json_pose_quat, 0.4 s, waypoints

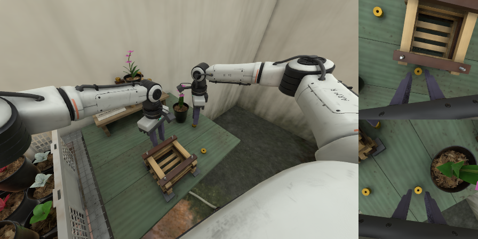R 532 -333 857, 0 0 -100, 88 -47 0, 36. L 484 -106 856, 0 1 -100, -53 85 1, 36. Base. Camera 144 -38 1304, 65 -33 -68, -45 -89 0
{"right": {"position": [0.532, -0.333, 0.857], "rotation": [0.001, 0.856, 0.517, -0.001], "gripper": 0.036}, "left": {"position": [0.484, -0.106, 0.856], "rotation": [0.001, -0.277, 0.961, 0.003], "gripper": 0.036}, "base": [0.000, 0.000, 0.000]}

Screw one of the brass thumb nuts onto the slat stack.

{"left": {"position": [0.482, -0.107, 0.819], "rotation": [-0.001, -0.281, 0.960, -0.001]}}
